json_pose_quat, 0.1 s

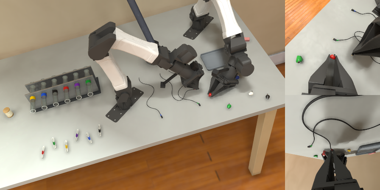R 293 -78 36, 47 44 -77, -70 72 -2, 5. L 362 -64 23, -17 -60 -78, -96 26 1, 17. Camera 829 -808 1126, -50 40 -77, 76 62 -17
{"right": {"position": [0.293, -0.078, 0.036], "rotation": [0.318, -0.356, 0.870, 0.120], "gripper": 0.005}, "left": {"position": [0.362, -0.064, 0.023], "rotation": [0.266, 0.573, -0.749, 0.199], "gripper": 0.017}}

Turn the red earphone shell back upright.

{"right": {"gripper": 0.000}, "left": {"position": [0.362, -0.064, 0.022], "rotation": [0.266, 0.572, -0.750, 0.199], "gripper": 0.016}}
